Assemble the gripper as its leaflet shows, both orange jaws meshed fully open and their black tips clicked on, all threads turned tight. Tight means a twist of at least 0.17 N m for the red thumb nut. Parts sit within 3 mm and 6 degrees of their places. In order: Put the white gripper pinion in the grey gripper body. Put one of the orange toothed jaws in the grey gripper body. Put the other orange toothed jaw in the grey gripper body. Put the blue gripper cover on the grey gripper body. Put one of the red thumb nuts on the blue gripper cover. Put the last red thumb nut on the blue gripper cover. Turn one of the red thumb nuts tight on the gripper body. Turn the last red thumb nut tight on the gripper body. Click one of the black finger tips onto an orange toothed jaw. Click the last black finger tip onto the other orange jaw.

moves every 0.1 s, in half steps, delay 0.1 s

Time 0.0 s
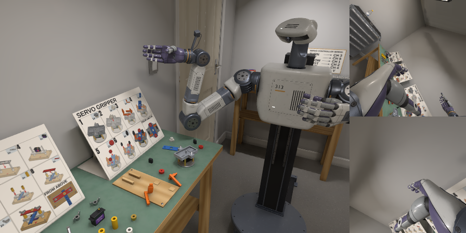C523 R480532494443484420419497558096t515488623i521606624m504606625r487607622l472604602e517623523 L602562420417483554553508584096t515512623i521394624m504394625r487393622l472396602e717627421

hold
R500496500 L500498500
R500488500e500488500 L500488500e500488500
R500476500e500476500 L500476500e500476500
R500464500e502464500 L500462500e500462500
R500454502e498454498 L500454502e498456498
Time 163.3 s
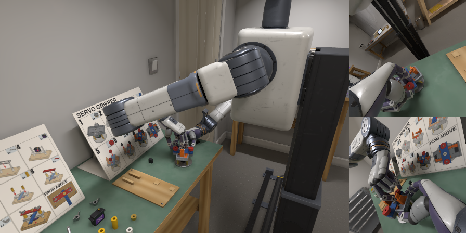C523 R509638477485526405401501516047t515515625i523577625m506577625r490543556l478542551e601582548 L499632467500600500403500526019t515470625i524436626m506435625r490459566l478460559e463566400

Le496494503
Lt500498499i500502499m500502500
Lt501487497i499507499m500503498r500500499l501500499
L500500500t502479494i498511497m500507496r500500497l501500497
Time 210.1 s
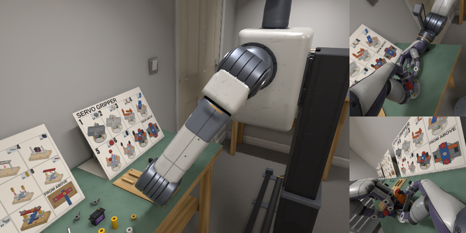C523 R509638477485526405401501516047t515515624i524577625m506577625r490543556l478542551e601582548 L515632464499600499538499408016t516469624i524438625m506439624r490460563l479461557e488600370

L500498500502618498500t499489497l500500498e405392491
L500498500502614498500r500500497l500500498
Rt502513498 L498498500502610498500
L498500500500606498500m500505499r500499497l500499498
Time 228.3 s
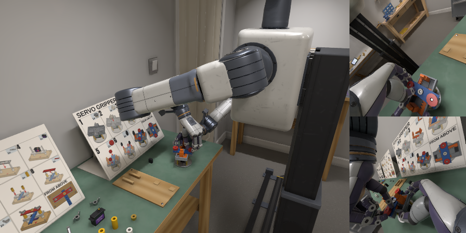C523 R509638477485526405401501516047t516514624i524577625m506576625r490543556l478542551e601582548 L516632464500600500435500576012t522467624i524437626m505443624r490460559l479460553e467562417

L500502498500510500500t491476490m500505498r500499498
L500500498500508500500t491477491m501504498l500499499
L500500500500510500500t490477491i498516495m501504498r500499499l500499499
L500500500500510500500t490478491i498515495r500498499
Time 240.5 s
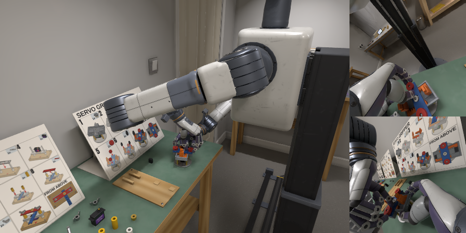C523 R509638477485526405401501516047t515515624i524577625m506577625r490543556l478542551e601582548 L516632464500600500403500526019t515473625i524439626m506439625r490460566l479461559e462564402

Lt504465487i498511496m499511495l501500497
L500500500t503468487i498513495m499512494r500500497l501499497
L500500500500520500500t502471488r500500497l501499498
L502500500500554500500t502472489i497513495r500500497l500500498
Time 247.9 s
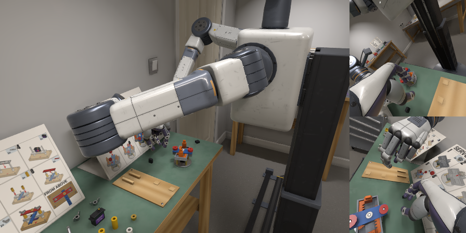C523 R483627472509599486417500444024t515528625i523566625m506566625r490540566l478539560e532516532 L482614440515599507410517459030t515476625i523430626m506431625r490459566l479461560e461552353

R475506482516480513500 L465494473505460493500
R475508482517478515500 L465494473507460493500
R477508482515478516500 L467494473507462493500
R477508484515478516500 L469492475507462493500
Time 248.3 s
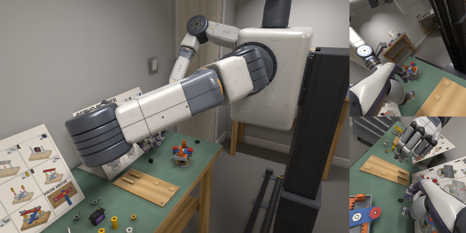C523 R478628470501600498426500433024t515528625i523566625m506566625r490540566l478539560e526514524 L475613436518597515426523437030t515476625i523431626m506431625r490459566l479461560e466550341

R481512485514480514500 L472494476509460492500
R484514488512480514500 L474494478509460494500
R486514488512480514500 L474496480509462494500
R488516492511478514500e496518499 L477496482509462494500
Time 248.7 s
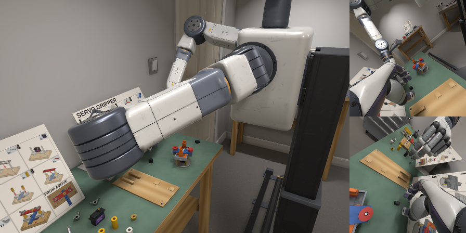C523 R473630467491599507437500423024t515528625i523566625m506566625r490540566l478539560e523515518 L469612432517595525446530421030t515476625i523431626m506431625r490459566l479461560e473548331

R491518493511478514500e496526503 L479496483512462496500
R495524497508482513500 L483498485512460496500
R500526498506486511500 L486498486512464496500
R502520500 L490498489508476499500
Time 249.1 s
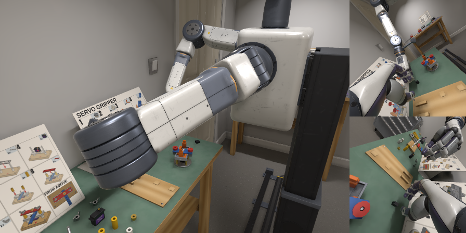C523 R471634466480597512448500414024t515528625i523566625m506566625r490540566l478539560e522519517 L465611429512593535469537412030t515476625i523431626m507431625r490459566l479461560e479545323

hold
L500500500
hold
hold
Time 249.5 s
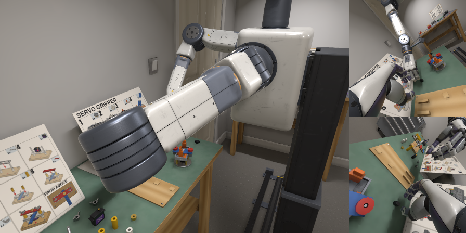C523 R471636466477596513451500413024t515528625i523566625m506566625r490540566l478539560e522522518 L463610427509591539479540411030t515476625i523431626m507431625r490459566l479461560e482544320

hold
R500516500
R500532500
R500542502500498500500
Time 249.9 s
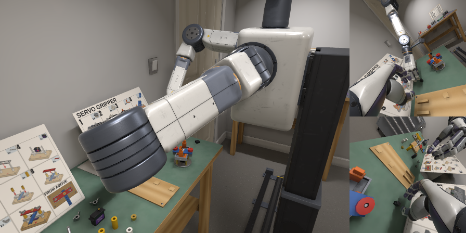C523 R471638466477596513451500413024t515528625i523566625m506566625r490540566l478539560e522523518 L464610427509591539479540411030t515476625i523431626m507431625r490459566l479461560e482544320

R500540502
R500532500
R502524500
R500512500
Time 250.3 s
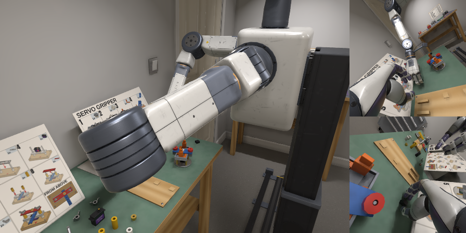C523 R471645466477596513452500412024t515528625i523566625m506566625r490540566l478539560e521531519 L463610427509592539479540411030t515476625i523431626m507431625r490459566l479461560e482544320

hold
hold
Rt500506500i500495500m500495500
hold
Rt500506500i500494500m500495500
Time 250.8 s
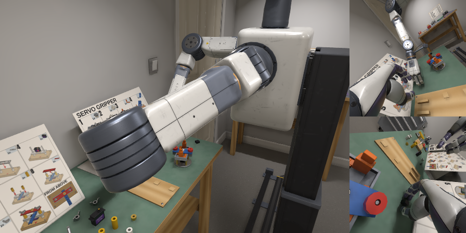C523 R471646466477596513452500412022t515528625i524565626m506565625r490540566l478539560e521532519 L463610427509591539479540411030t515476625i523431626m507431625r490459566l479461560e482544320

Rt500505500i500494500m500495500
Rt500505500i500494500m500495500
Rt500505500i500494500m500495500
Rt500503499i500498499m500499499
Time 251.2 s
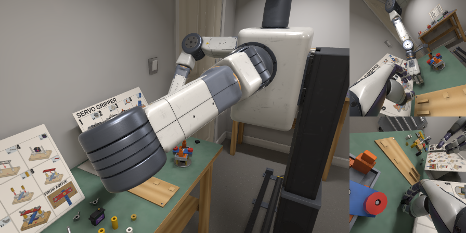C523 R471646466477596513452500412009t515535625i524558626m506559626r490540566l478539560e521532519 L463610427509591539479540411030t515476625i523431626m507431625r490459566l479461560e482544320

Rt501509497i499496498m500497498r500500498l500500499
Rt502515494i499494497m500495497r500500497l501500497
Rt502516494m499493497r500500497
Ri498492497r500500497l501501497
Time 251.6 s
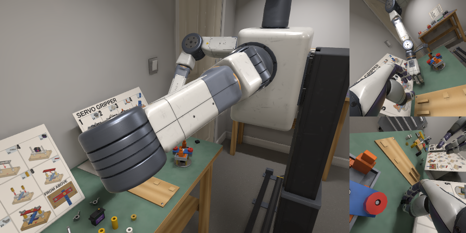C523 R471646466477596513452500412007t515536625i524557626m507558625r490540564l479539558e521532519 L463610427509591539479540411030t515476625i523431626m507431625r490459566l479461560e482544320

Rt501514495m499492497r500500497l501501497
Rr500500497
R500496500m500493497r500500497l500500498
R500490500
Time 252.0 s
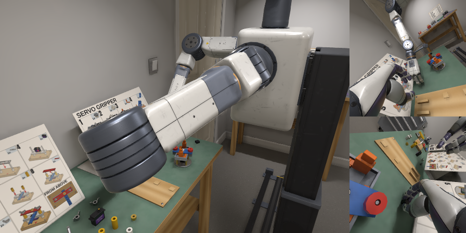C523 R471646466477596513452500412006t515537624i523558625m506558625r490540561l479540555e521532519 L463610427509591539479540411030t515476625i523431626m507431625r490459566l479461560e482544320

R500482500r500501497l500500498
R500474500
R500464500
R500458500r499501499l500501499
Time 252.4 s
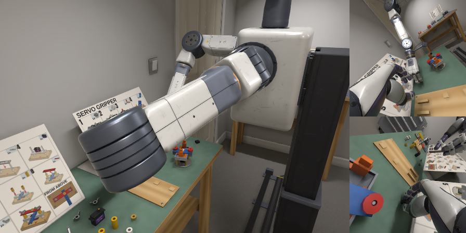C523 R471643466477596513452500412006t515537624i523558625m506558625r491541558l479540552e521529519 L463610427509591539479540411030t515476625i523431626m507431625r490459566l479461560e482544320

R500470500500500498500
hold
Rr500501499l500501499
hold
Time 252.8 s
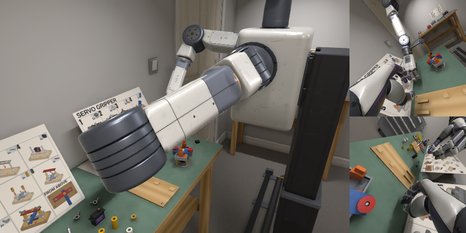C523 R471638466477597513452500412006t515537624i523558625m506558625r490541557l478541552e522524519 L463610427509591539479540411030t515476625i523431626m507431625r490459566l479461560e482544320

hold
R510478496500494500500
R523454492500490500500
R545436488498486502500
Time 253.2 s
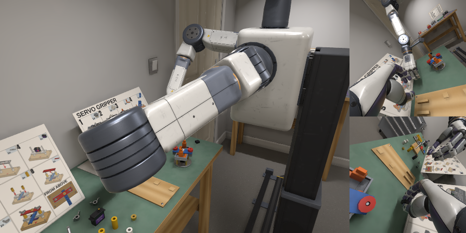C523 R472635466477597512454500411006t515537624i523558625m506558625r490542556l478542551e522523519 L463611427509591539479540411030t515476625i523431626m507431625r490459566l479461560e482544320

R566434483498484500500
R582438478498484500500e524430508
R589444475500484498500
R593456474500484498500
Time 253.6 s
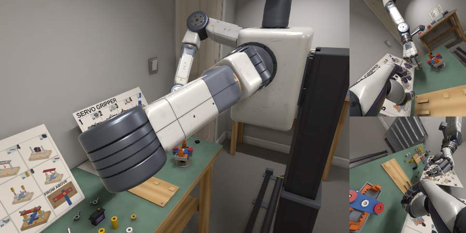C523 R485623462475596509463499407006t515537624i523558625m506558625r490542556l478542551e526510522 L464610428509591539479540411030t515476625i523431626m507431625r490459566l479461560e482544320

R591466475498484498500e523472518
R582488478498484500500e517502528
R562510486498484500500e509526531
R537528492e500542524
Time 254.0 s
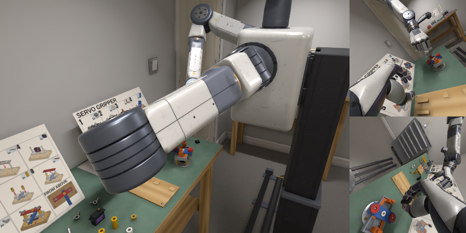C523 R502617457474597505473498404006t515537624i523558625m506558625r490542556l478542551e530503524 L464610427509591539479540411030t515476625i523431626m507431625r490459566l479461560e482544320

R515532495500494498500e500546522
R502522498e498528511
Re498510502
hold
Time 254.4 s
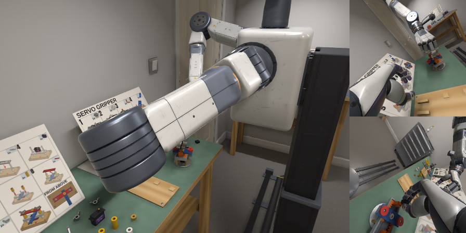C523 R505622456475597504477498403006t515537624i523558625m506558625r490542556l478542551e530511528 L463611427509592539479540411030t515476625i523431626m507431625r490459566l479461560e482544320

hold
hold
R498500502
R498502502500498500500
hold
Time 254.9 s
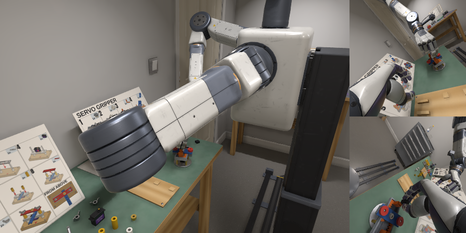C523 R505622456475597504477498403006t515537624i523558625m506558625r490542556l478542551e530511528 L463610427509591539479540411030t515476625i523431626m507431625r490459566l479461560e482544320

R500502502e506510511
R500504502e506512513
R500508500e501514508
R500510500
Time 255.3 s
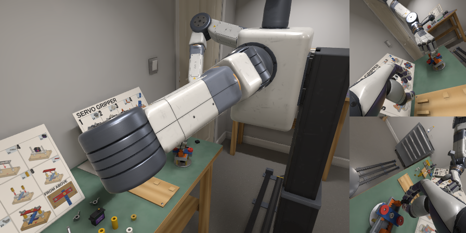C523 R505623457475597504478498402006t515537624i523558625m506558625r490542556l478542551e531512530 L463611427509591539479540411030t515476625i523431626m506431625r490459566l479461560e482544320

R500512500
R500516500
R500518500
R500518502
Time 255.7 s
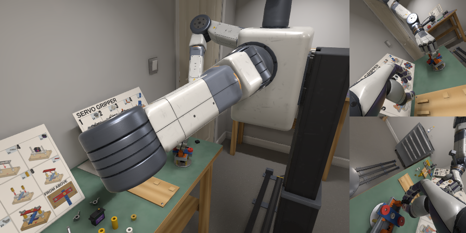C523 R505624456475597504478498402006t515536624i523557625m506557625r490542556l478542551e531514530 L464610427509591539479540411030t515476625i523431626m507431625r490459566l479461560e482544320

R498514502
hold
hold
hold
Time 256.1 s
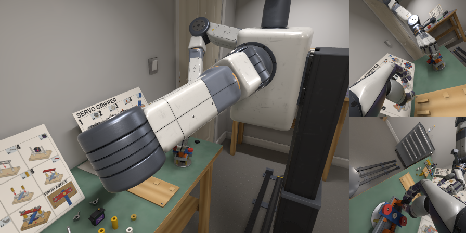C523 R505626457475597504478498402006t514536624i523557625m506558625r490542556l478542551e530516530 L463611428509592539479540411030t515476625i523431626m507431625r490459566l479461560e482544320

hold
hold
R498502500t502517494i499491497m500491496r500501500
R500506500t503525490i498487496m499488494e503512508
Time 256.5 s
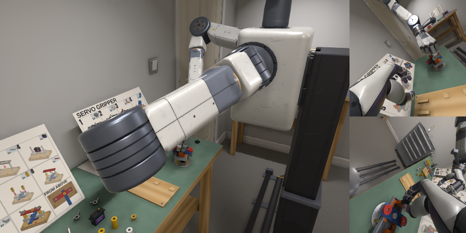C523 R505626457475597504478498402006t514536624i523557625m506558625r490542556l478542551e530516530 L463610427509591539479540411030t515476625i523431626m507431625r490459566l479461560e482544320

R500508500t504526489i498487495m499487493
R502512500
R500514500
R500516502e504524510
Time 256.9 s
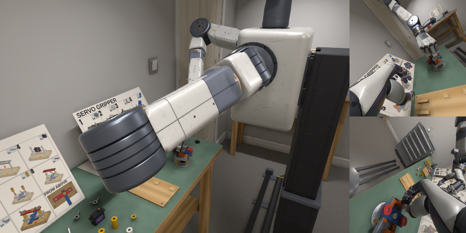C523 R505627456475597504478498402005t514536624i524556625m506557625r490543556l478542551e531518531 L464610427509591539479540411030t515476625i523431626m507431625r490459566l479461560e482544320

R500518502
R500520502
Rt504527488m499489494
hold
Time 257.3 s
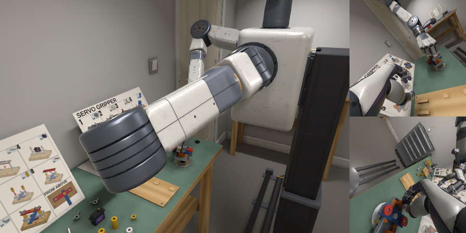C523 R505627456474597504478498402005t514536624i524555625m506557624r490543556l478542551e531519532 L464610427509591539479540411030t515476625i523431626m507431625r490459566l479461560e482544320

hold
hold
hold
R500506502
